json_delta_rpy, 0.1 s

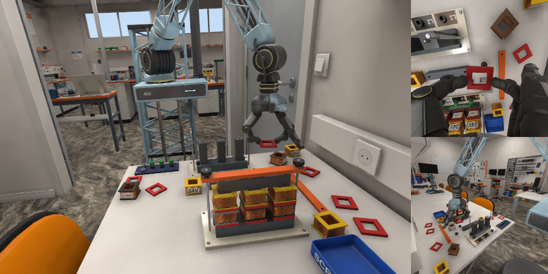R 544 399 143, 1 1 -100, 18 98 2, 46, tips 0 -36 159, 30 102 174, 0 34 161, -30 102 174. Camera 1231 133 430, -94 7 -34, 9 99 -6

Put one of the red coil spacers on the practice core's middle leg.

{"arm": {"position": {"x": -9.5, "y": -17.3, "z": 4.9}, "rotation": {"roll": 0.1, "pitch": -0.1, "yaw": -10.1}, "grip": 0.20}}
